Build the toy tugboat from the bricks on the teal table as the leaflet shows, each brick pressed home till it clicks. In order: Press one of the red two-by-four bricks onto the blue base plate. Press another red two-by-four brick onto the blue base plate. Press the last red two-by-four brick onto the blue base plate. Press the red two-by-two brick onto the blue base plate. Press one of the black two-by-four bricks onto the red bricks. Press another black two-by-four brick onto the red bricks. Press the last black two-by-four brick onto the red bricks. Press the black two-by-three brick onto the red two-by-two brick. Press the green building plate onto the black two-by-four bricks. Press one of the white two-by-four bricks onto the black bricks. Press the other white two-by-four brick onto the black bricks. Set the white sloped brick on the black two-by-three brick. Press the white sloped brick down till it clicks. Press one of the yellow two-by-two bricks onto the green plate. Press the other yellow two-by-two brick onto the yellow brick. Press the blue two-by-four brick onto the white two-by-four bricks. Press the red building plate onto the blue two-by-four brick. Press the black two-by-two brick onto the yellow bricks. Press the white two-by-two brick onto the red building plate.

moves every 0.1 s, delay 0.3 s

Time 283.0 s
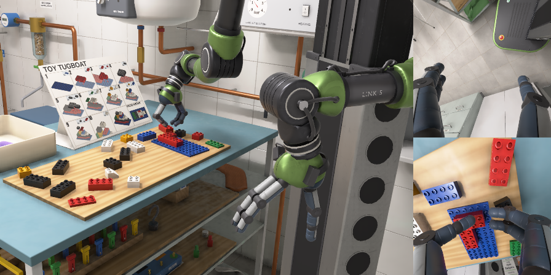C519 R471618627500600499579501562021t500481629i512518630m488518630e511543561 L536597416473596492592528526126t500575645i512426647m488426647e615523440

R496498515
hold
hold
hold
hold
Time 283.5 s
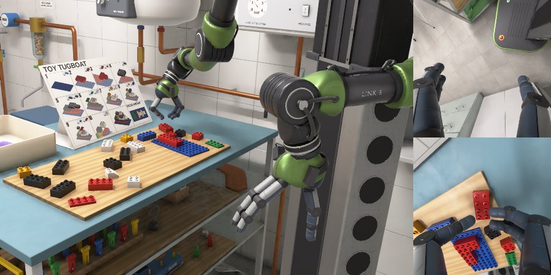C519 R468617642500600499585500553021t500481629i512518630m488518630e507537572 L536597416473596492592528526126t500575645i512426647m488426647e615523441

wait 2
R501506500
R501512500
R501516500
R501516499
R501513499
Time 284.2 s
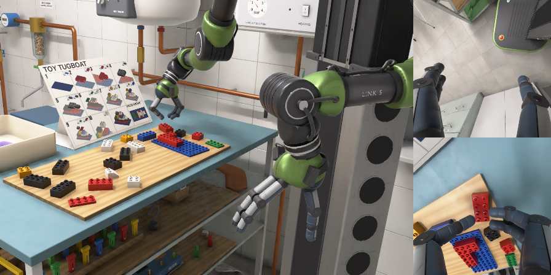C519 R468619642500600500585500553021t500481629i512518630m488518630e507537573 L536597416473596492592528526126t500575645i512426647m488426647e615523440

R500510499t500504500i500496500m500496500
R500506500t500505500
R500504499t500505500i500496500m500495500
Ri500496500m500495500
Rt500502499i500499500m500499500
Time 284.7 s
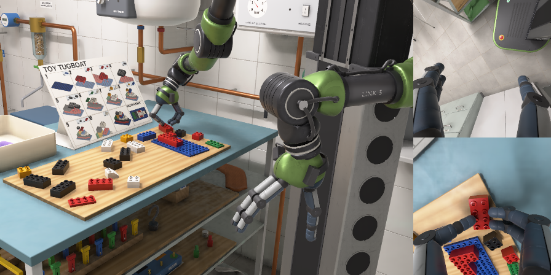C519 R468624642500600500585500553015t500483629i512516630m488516630e506535576 L536597416473596492592528526126t500575645i512426647m488426647e615523441

Rt500506496i500496498m500496497
Rt500509494i500494496m500494496
Rt500510494i500493496m500493496
hold
R500498499
